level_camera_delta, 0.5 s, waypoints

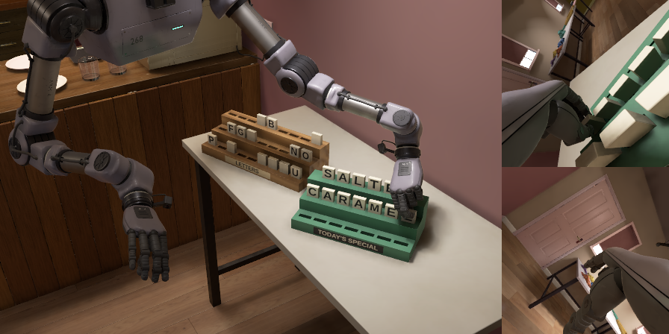R -233 751 842, -7 79 -61, 51 -49 -70, 96, tips 15 -12 123, 26 105 124, 5 106 125, -16 106 122, -40 102 103. L 378 864 1174, 30 93 -19, 51 1 86, 8, tips 14 -34 124, 21 -57 125, 5 -58 125, -12 -43 56, -28 -40 50. Base. Camera 965, -2 52 86, 100 4 0

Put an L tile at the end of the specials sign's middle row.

R500500500t500500500 L500500500500500500502t500501500i500499500m500499500r500500500l500500500 B500500500
